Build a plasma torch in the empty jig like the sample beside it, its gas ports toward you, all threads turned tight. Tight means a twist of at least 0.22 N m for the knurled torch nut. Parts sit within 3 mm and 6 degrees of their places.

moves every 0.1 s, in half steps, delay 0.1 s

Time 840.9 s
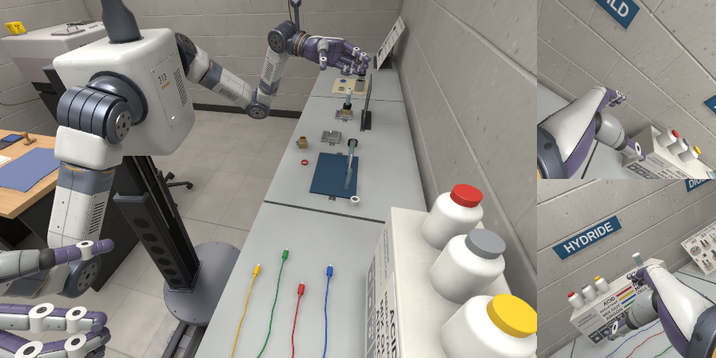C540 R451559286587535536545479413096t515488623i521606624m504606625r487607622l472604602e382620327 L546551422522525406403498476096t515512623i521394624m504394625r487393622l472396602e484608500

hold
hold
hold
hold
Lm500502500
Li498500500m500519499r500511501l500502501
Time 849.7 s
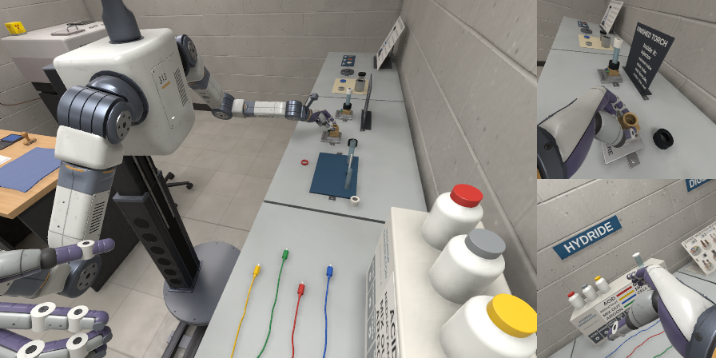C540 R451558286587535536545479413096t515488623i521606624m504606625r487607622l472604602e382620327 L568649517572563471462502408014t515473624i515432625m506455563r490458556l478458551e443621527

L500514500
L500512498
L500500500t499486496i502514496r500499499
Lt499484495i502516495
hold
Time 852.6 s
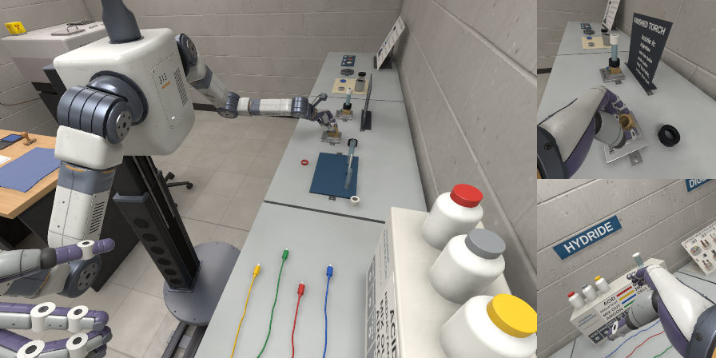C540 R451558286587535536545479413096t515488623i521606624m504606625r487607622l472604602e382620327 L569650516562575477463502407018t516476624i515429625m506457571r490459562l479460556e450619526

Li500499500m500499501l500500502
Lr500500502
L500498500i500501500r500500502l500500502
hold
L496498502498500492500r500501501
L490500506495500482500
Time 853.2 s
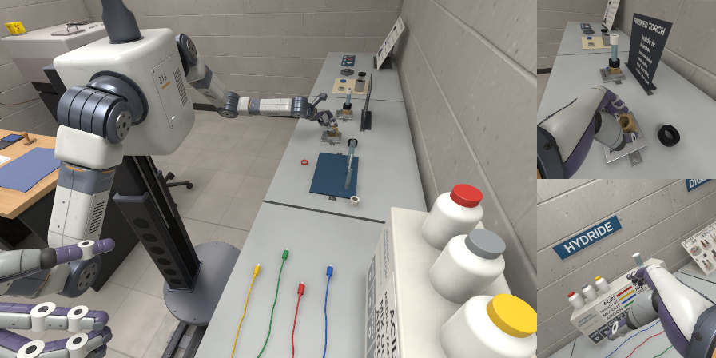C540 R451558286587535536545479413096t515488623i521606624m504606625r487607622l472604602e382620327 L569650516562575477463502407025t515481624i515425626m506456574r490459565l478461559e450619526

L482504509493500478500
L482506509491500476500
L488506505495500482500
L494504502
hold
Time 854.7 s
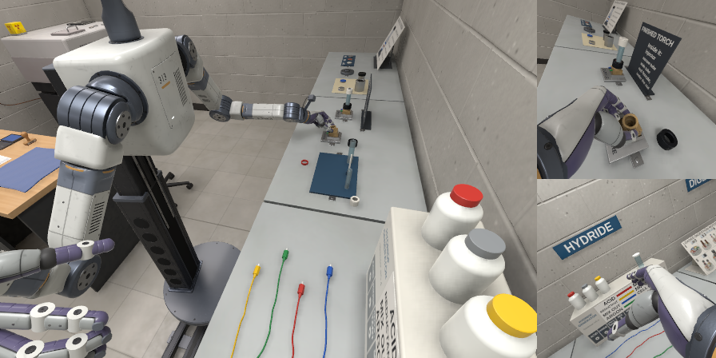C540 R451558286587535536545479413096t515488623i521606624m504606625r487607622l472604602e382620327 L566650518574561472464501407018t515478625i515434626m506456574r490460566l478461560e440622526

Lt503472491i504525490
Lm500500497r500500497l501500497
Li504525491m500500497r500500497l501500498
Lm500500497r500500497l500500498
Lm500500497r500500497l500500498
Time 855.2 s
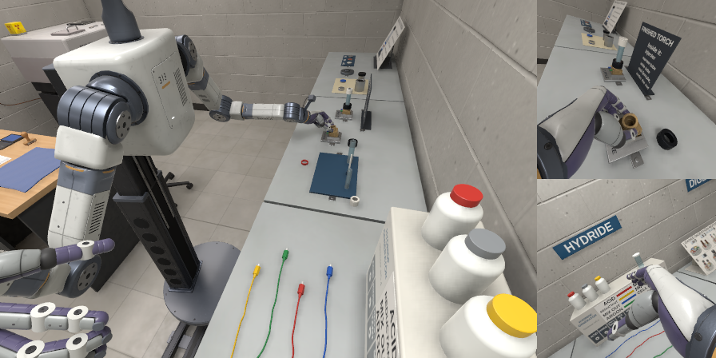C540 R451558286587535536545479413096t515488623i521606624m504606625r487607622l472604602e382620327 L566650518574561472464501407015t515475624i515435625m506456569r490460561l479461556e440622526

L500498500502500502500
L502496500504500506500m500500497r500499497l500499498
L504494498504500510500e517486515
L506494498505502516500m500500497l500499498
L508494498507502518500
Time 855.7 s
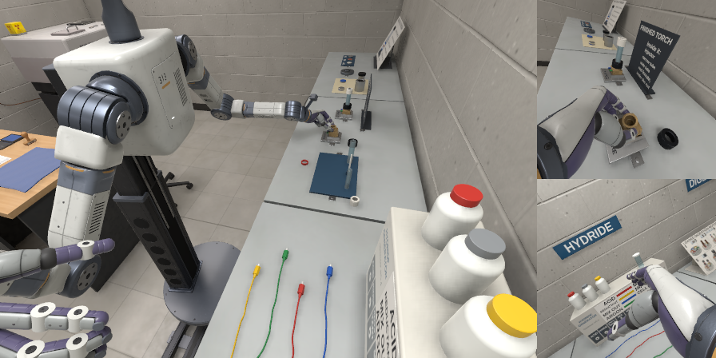C540 R451559286587535536545479413096t515488623i521606624m504606625r487607622l472604602e382620327 L567650518571565473463501407014t515475624i515435625m506456565r491459558l479460553e442621527

L508494498507502520500m500499498r499499499l500499499
L508494496509502520500
L510494496509502520500
L508496496507502516500t502474492i505526490r500498499
hold
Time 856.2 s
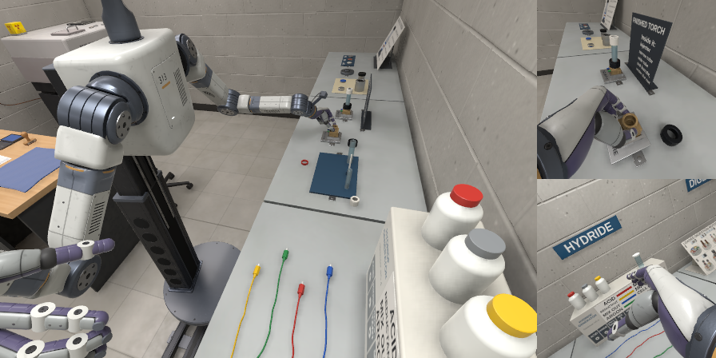C540 R451558286587535536545479413096t515488623i521606624m504606625r487607622l472604602e382620327 L568649517558578477462501408015t515475624i515435625m507455563r490458556l478459551e450617529

L500498500
hold
hold
hold
L500502502496498498500
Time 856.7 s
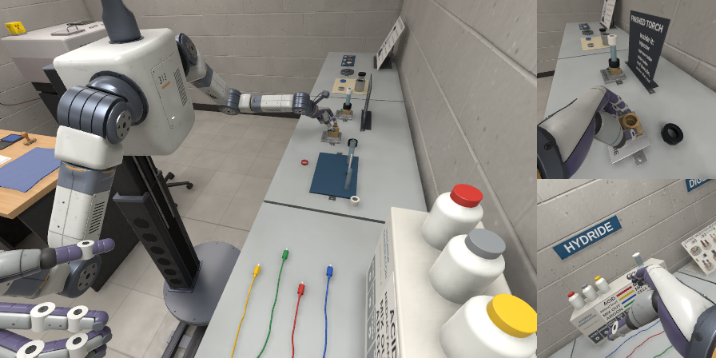C540 R451558286587535536545479413096t515488623i521606624m504606625r487607622l472604602e382620327 L568649517556579477461501408015t516475624i519435626m507455563r490457556l478458551e452617529

L498506504492496496500
L496512502t505474492
L500500500500500500500
L500498500
hold
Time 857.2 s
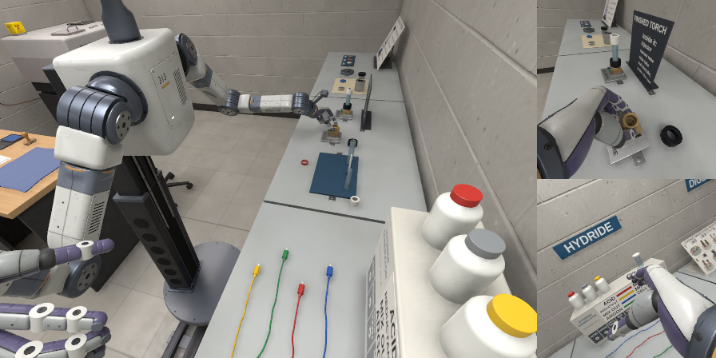C540 R451559286587535536545479413096t515488623i521606624m504606625r487607622l472604602e382620327 L569648517558578476463500407015t514475624i520435626m507455563r490457556l478458551e451617528

Lt506474492
hold
hold
L500496500496498500500
L498494500t506473491
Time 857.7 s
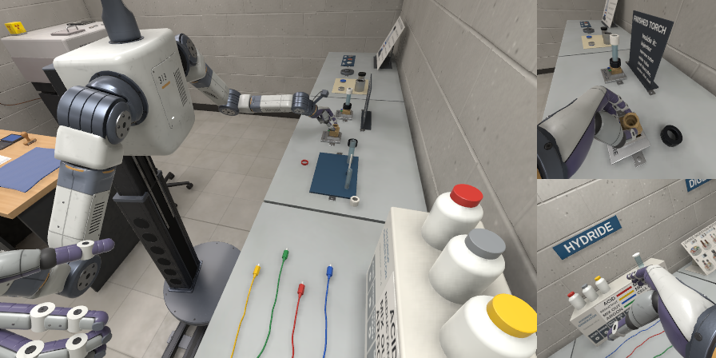C540 R451558286587535536545479413096t515488623i521606624m504606625r487607622l472604602e382620327 L568648517558578476463499407015t516475624i520435626m507455563r490457556l478458551e451617528

L498494498496494502500
L498498498494490504500
L500498496492486506500
L498500496492486506500
hold
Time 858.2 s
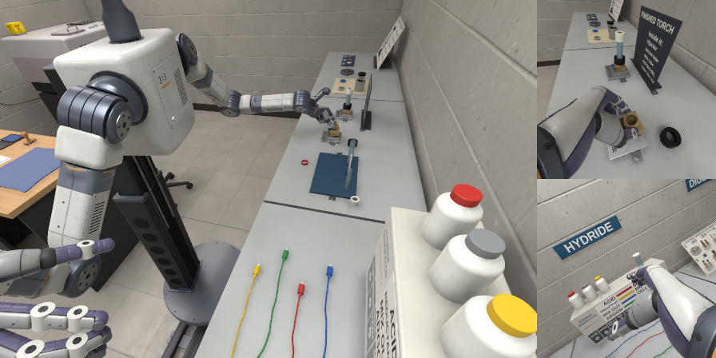C540 R451558286587535536545479413096t515488623i521606624m504606625r487607622l472604602e382620327 L568648517558578476470493405015t519475624i520435626m507455563r490457556l478458551e452618527

L500500500498496502500
hold
L500500500
hold
L500502500500502500500
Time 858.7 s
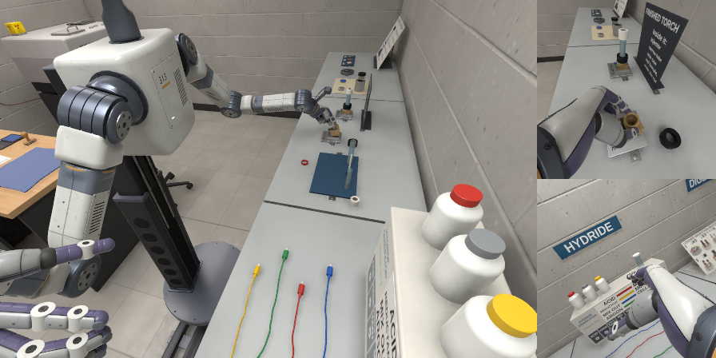C540 R451558286587535536545479413096t515488623i521606624m504606625r487607622l472604602e382620327 L568648517558578477473491404015t519475624i520435626m507455563r490457556l478458551e453618525

L500504502502502500500
L500508504502502500500
L500510502502502500500
L500512500
L500514500
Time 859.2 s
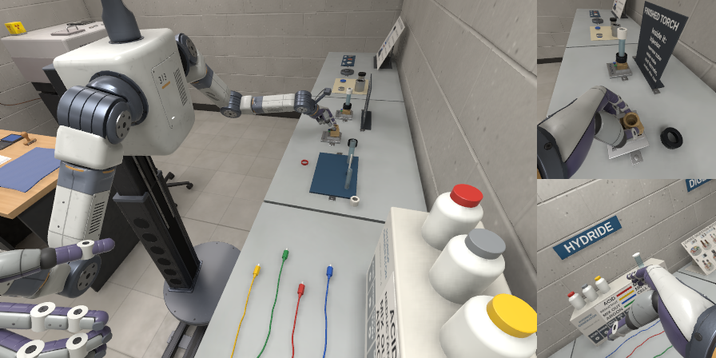C540 R451558286587535536545479413096t515488623i521606624m504606625r487607622l472604602e382620327 L568649517557579477472492404015t519475624i520435626m507455563r490457556l478458551e453618525

L502498500
hold
hold
L500502500t501474492
hold
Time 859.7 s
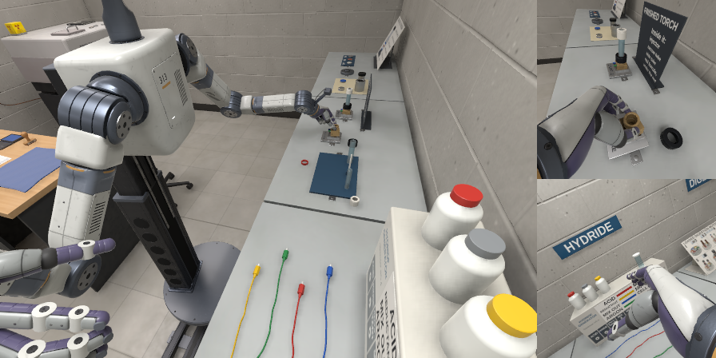C540 R451559286587535536545479413096t515488623i521606624m504606625r487607622l472604602e382620327 L568649517557579477471492404015t520475624i520435626m507455563r490457556l478458551e453618525

hold
L500502498498500498500
L500504496496498494500
L498508496496498492500
L500512496496498494500
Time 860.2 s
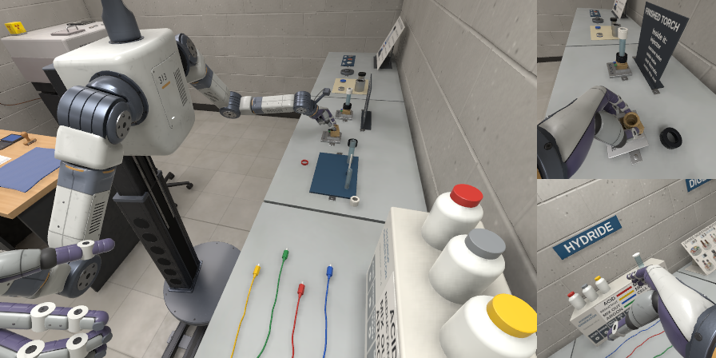C540 R451558286587535536545479413096t515488623i521606624m504606625r487607622l472604602e382620327 L568649517559577476472492404015t519475624i520435626m507455563r490457556l478458551e452619525

L500500500500500500500
L502498498
hold
hold
hold
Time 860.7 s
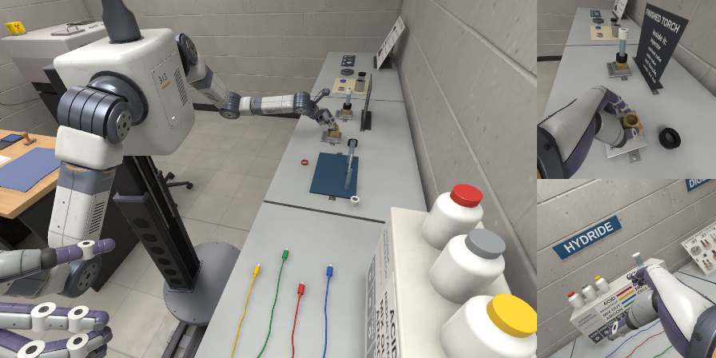C540 R451559286587535536545479413096t515488623i521606624m504606625r487607622l472604602e382620327 L568649517560576476472492404015t519475624i520435626m507455563r490457556l478458551e452619525

L500502500
L500500500498500498500
L500498498
L502496498
L500494500504506498500
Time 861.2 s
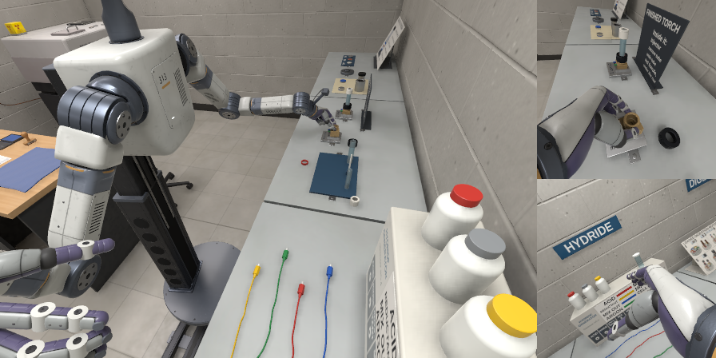C540 R451558286587535536545479413096t515488623i521606624m504606625r487607622l472604602e382620327 L568649517561576476472491404015t519475624i520435626m507455563r490457556l478458551e451620525

L500496502508514496500
L498500504510518496500
L498502504510518496500
L500500504508512496500
hold
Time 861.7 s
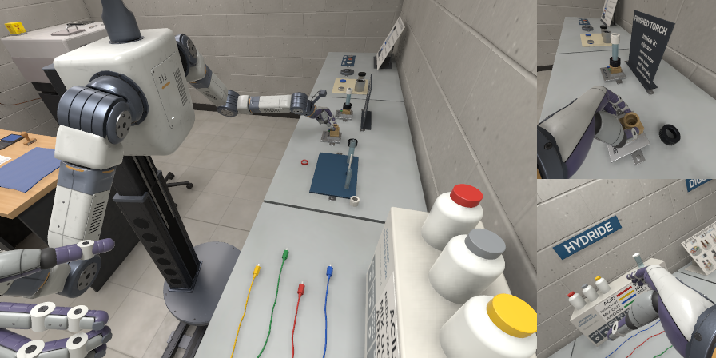C540 R451558286587535536545479413096t515488623i521606624m504606625r487607622l472604602e382620327 L568648517560576474461499408015t519475624i520435626m507455563r490457556l478458551e449618528

hold
hold
L498500502
L498502502502500502500
L498504502
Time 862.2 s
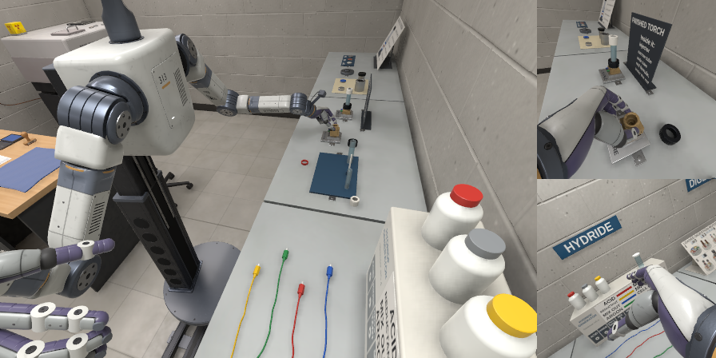C540 R451558286587535536545479413096t515488623i521606624m504606625r487607622l472604602e382620327 L568648517560576474460500408015t519475624i520435626m507455563r490457556l478458551e449618529

L500508502
L500510500
L500512500
L500500500
hold
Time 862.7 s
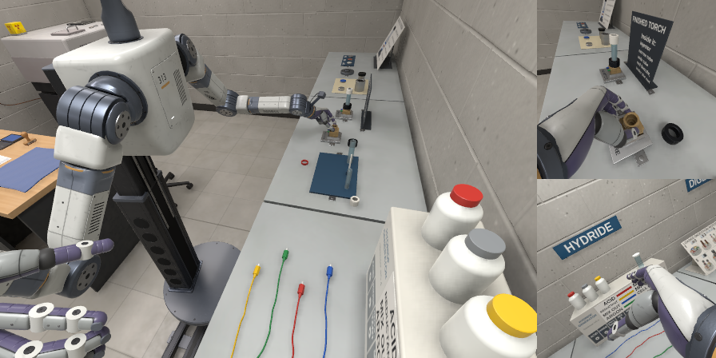C540 R451558286587535536545479413096t515488623i521606624m504606625r487607622l472604602e382620327 L567650518559576475460501408015t519475625i520435626m507455563r490457556l478458551e448618529

hold
hold
hold
L500500500
L502500498500500502500
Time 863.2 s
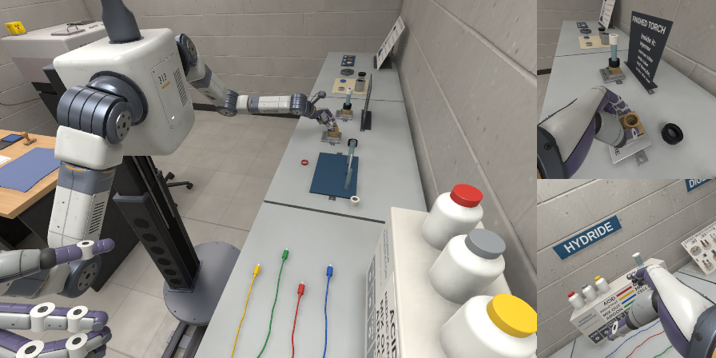C540 R451558286587535536545479413096t515488623i521606624m504606625r487607622l472604602e382620327 L568649518559576474460501408015t519475625i520435626m507455563r490457556l478458551e449618529

L502502498502500506500
L502504498504500508500
L502506500
L500508500
L500510500
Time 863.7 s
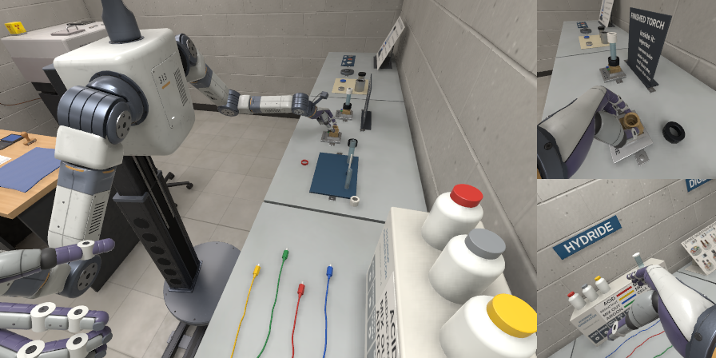C540 R451558286587535536545479413096t515488623i521606624m504606625r487607622l472604602e382620327 L568650517556579476460500408015t519475625i520435626m507455563r490457556l478458551e450618528

L500508500
hold
L500502500
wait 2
Lt501482495i499518494
Lt500496499i499504499
Lt500502500i501499500
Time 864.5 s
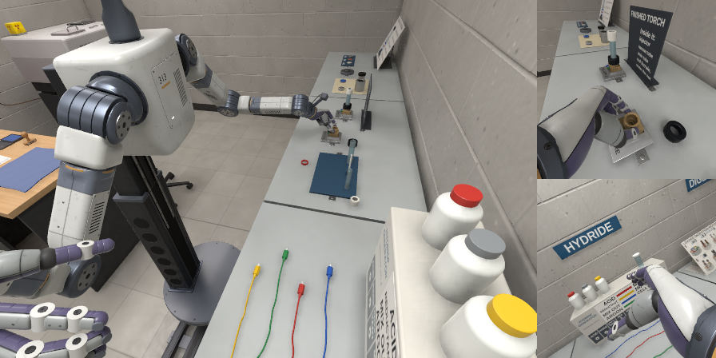C540 R451558286587535536545479413096t515488623i521606624m504606625r487607622l472604602e382620327 L568652517556579476460500408015t519476625i519435626m507455563r490457556l478458551e450618528

Lt500503500i501497500
Lt500506500i501493500m500500501r500501501l500500501
Lt498505500i499492500m500501505r500502504
Lt497502500i497494500m500500506r500501503l501502505
Li497498500m500500506r500501506l500501504
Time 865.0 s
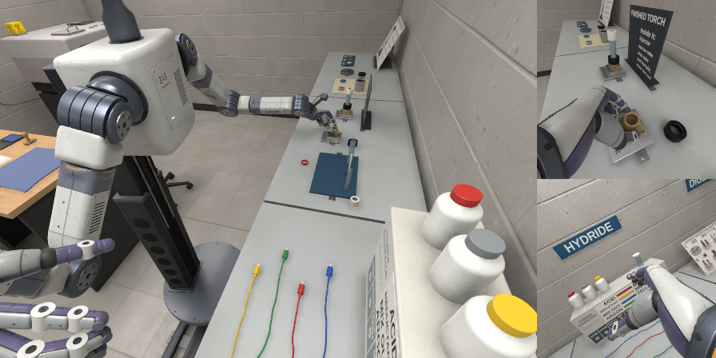C540 R451558286587535536545479413096t515488623i521606624m504606625r487607622l472604602e382620327 L568652517556579476460500408025t519482625i519428626m507455565r490458557l478458552e450618528

Lt498499500i497500500m500500506r500501505l500501502
Lm500501505r500500504l500500502
L498494500t499499500r500500502
L490474504r500500502
L482456501l500500502
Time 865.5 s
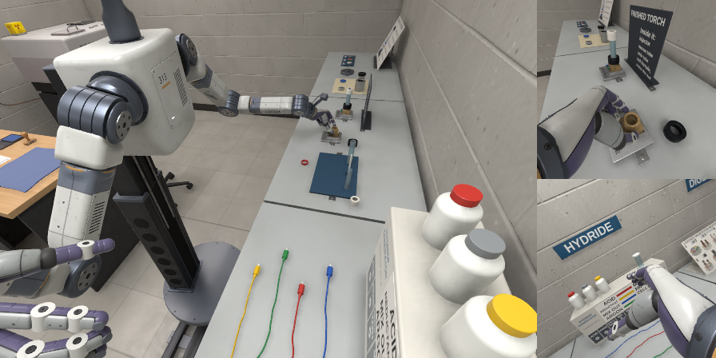C540 R451558286587535536545479413096t515488623i521606624m504606625r487607622l472604602e382620327 L568651517556579476460500408025t516481625i515426626m507456574r490459564l478460557e450618528

L477448485498502498500
L478454457498502494500t500495500i500507500r500500501l501501502e490502504
L482468425496500492500e497516480
L487482399496500490500t500495500i500507500e504528458
L489488387496502490500t500495500i500505500e507532446
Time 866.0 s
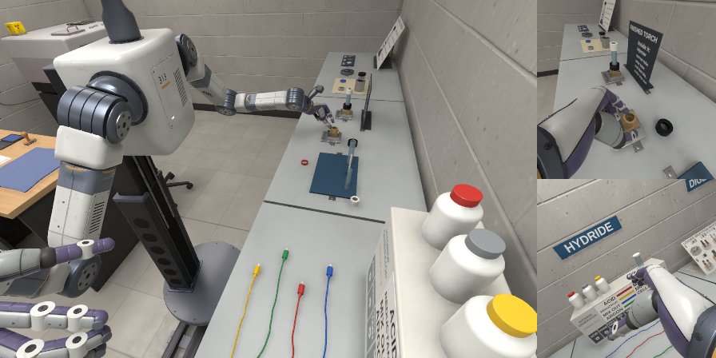C540 R451558286587535536545479413096t515488623i521606624m504606625r487607622l472604602e382620327 L563641510559577474459501409019t515477625i515431626m507456574r490459566l479461559e448618529

L491488389496502490500t500495500e507532442
L489488389495502488500t500495499i500506498e507530438
L489490389495502488500t500498500i500500499e507528436
L489490389496502490500e509526434
L489490389496502490500e509524430
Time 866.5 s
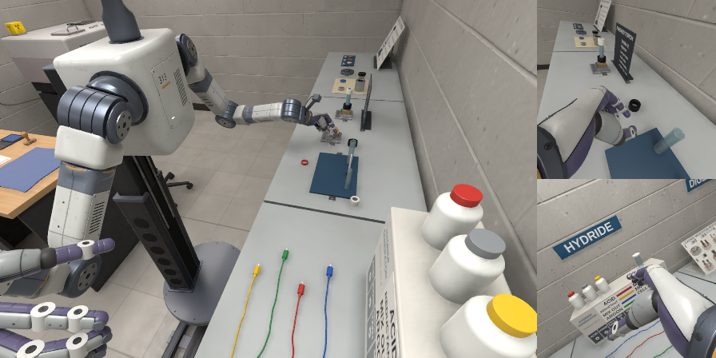C540 R451558286587535536545479413096t515488623i521606624m504606625r487607622l472604602e382620327 L560638482565570471458501409008t516471624i515438625m507456574r490459566l479461560e449626514

L489488389497502488500e509520430
L491490395496500490500e509514432
L497496408496500492500e509510438
L504506428496502494500e510506450
L516516455498502496500e515502471
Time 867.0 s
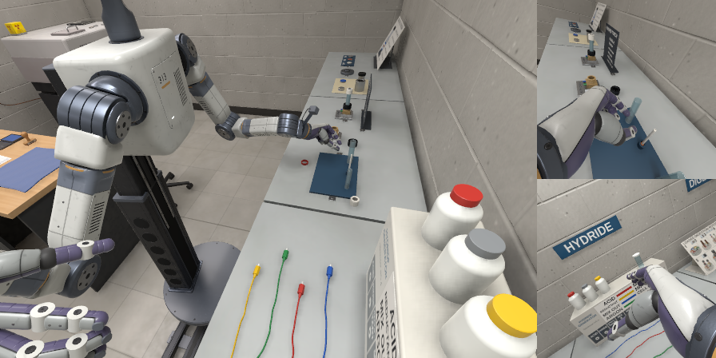C540 R451558286587535536545479413096t515488623i521606624m504606625r487607622l472604602e382620327 L558635455571563469458502409010t515471625i515435625m507456574r490459566l479461560e452631497

L523522479e520494491
L516518493e516492503
hold
hold
hold
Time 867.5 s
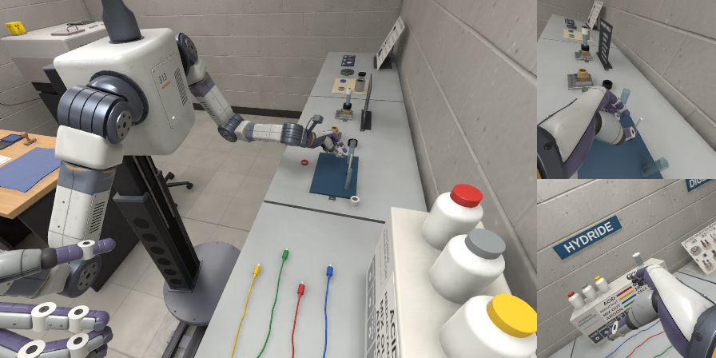C540 R451558286586535536545479413096t515488623i521606624m504606625r487607622l472604602e382620327 L562638449572562468457502410010t515471625i515435625m507456574r490459566l479461560e455630494

L510510496
L520520493
L527524489e524492495
L527522489502498500500t500495500i500503501e532486504
L522518493e528486503
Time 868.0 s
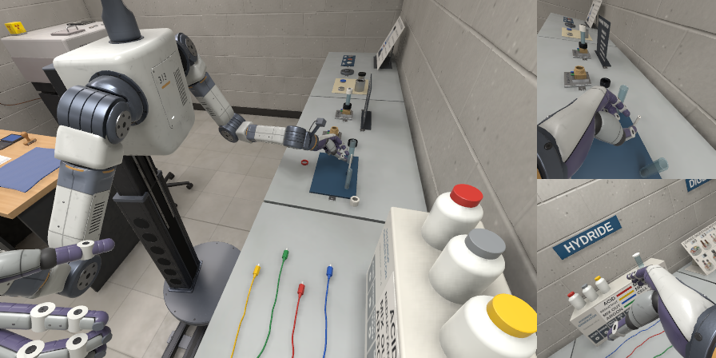C540 R451559286587535536545479413096t515488623i521606624m504606625r487607622l472604602e382620327 L565641448572562467457502410010t515471625i515435625m507456574r490459566l479461560e457629493

L514514495t499495500i500505500
L506508496t500495500i501507500
L502502498t500495500i501507500
Lt500495500i501506500
Lt500495499i501507499
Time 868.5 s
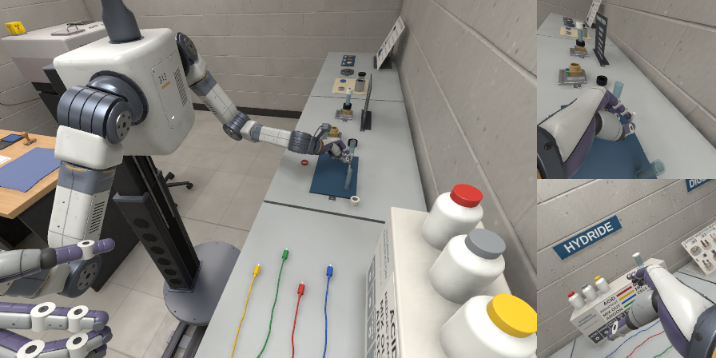C540 R451558286587535536545479413096t515488623i521606624m504606625r487607622l472604602e382620327 L568644446572562469458503409000t515464625i516443626m507456574r490459566l479461560e461627492

Lt500497499i500504499
Lt500494497i501507497m500500498r500500498l500500498
Lm500500497r500500497
Lt501492498i501507498m500500497l500500497
Lm500500497r500500497
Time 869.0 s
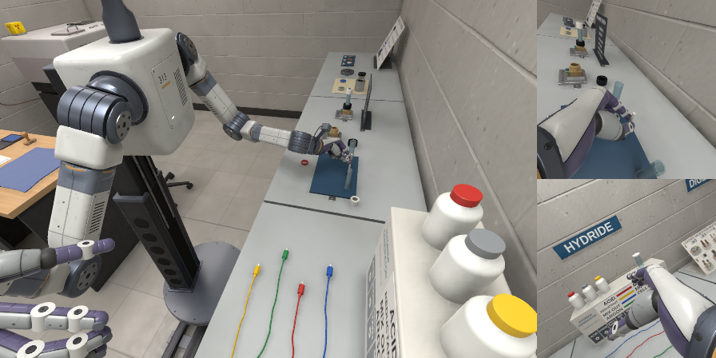C540 R451558286587535536545479413096t515488623i521606624m504606625r487607622l472604602e382620327 L568644446572562469458503409000t515462624i516446625m507456572r490459564l479461558e461627492

L500488500m500500497r500500497l501499498
L500464500
L491450512m500500497r500499498l500499498
L474452533500496500500
L455468558500494500500e469506551
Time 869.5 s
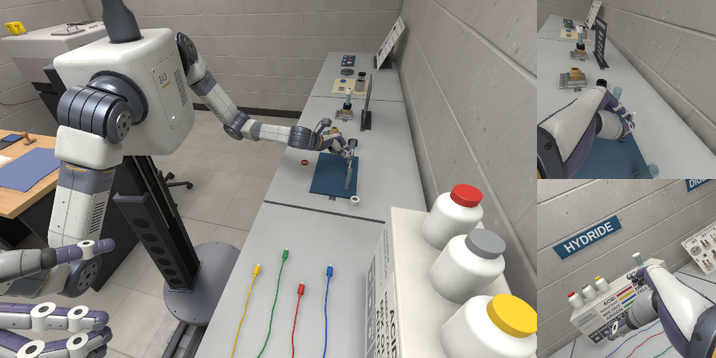C540 R451559286587535536545479413096t515488623i521606624m504606625r487607622l472604602e382620327 L568639447572562469458503409000t515462625i516445626m507456568r490459561l479460555e461627493

L440480577500492500500e455506566
L436486589500492500500e444504573
L441486595500490500500e442498573
L453486598500490500500e449492570
L467486603500488500500e455486568
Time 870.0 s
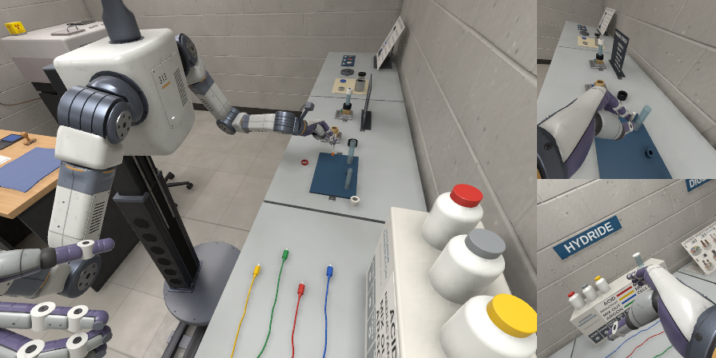C540 R451558286587535536545479413096t515488623i521606624m504606625r487607622l472604602e382620327 L554633466574562474464503407000t515462625i516445626m507456566r490459560l479460554e450628508

L485486605500486500500e467480562
L505484608500486500500e483476555
L527484605500488500500e498476546
L543486600500488500500e512476537
L553486595500490500500e523474529
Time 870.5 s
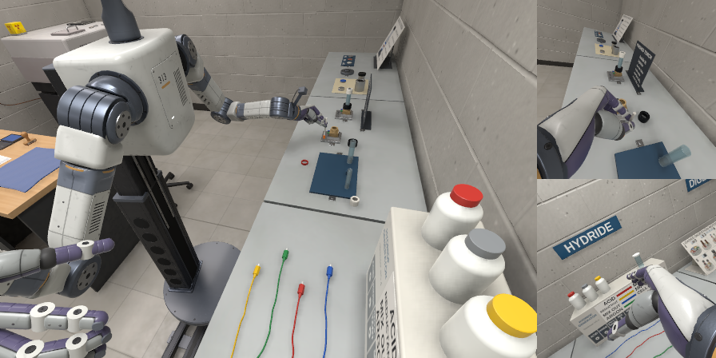C540 R451558286587535536545479413096t515488623i521606624m504606625r487607622l472604602e382620327 L552629493576562481474503403000t515462625i516445626m507456566r490459560l479460554e444623523

L560488589500490500500e529476521
L558492579500492500500e531478516
L549496566502492500500
L534508546
L517520523
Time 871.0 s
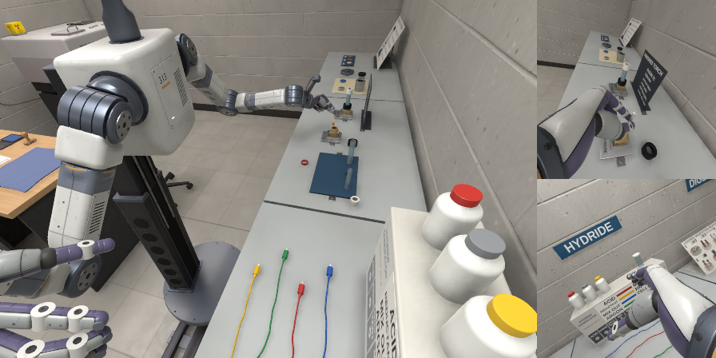C540 R451558286587535536545479413096t515488623i521606624m504606625r487607622l472604602e382620327 L566627514577562487482503402000t515462625i516445626m507456566r490459560l479460554e450617529

L504524506
L498516498
hold
hold
L500500500
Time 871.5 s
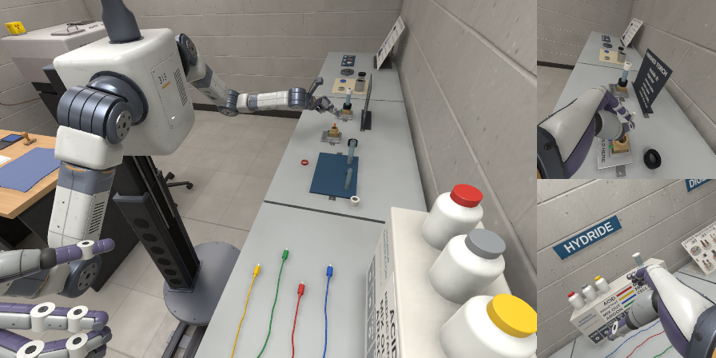C540 R451558286587535536545479413096t515488623i521606624m504606625r487607622l472604602e382620327 L568631517578562488482503402000t515462625i516445626m507456566r490459560l479460554e450618528

hold
L498502498498500498500
L498506496498500496500
L498512496
L500514500500500498500
L500520500
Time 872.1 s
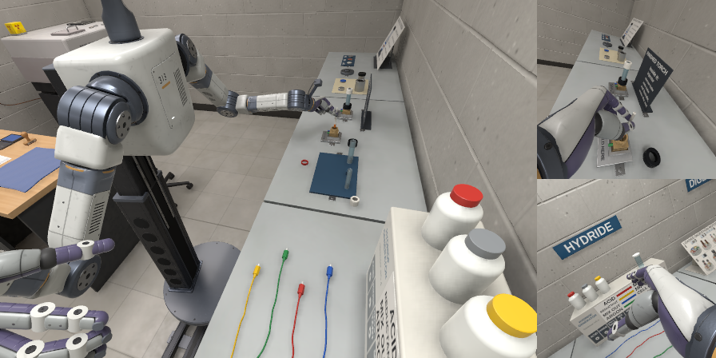C540 R451558286587535536545479413096t515488623i521606624m504606625r487607622l472604602e382620327 L568632517579561488482503402000t515462625i516445626m507456566r490459560l479460554e449619527

L500524500
L498524500
L498520500e498500502
L500512500
hold
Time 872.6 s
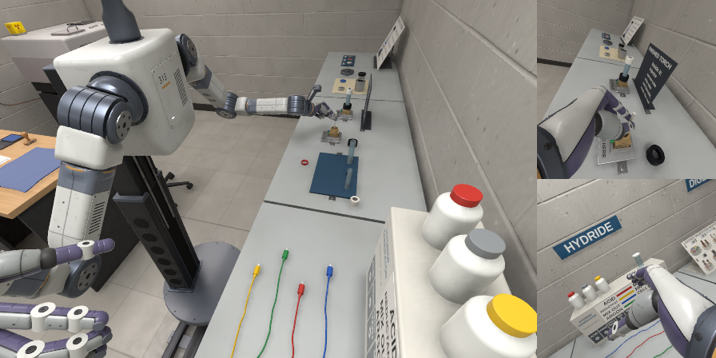C540 R451559286587535536545479413096t515488623i521606624m504606625r487607622l472604602e382620327 L568637517579560488482503402000t515462625i516445626m507456566r490459560l479460554e448620526

hold
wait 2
L500504500
L500508500502500502500
L500510500
L500510500
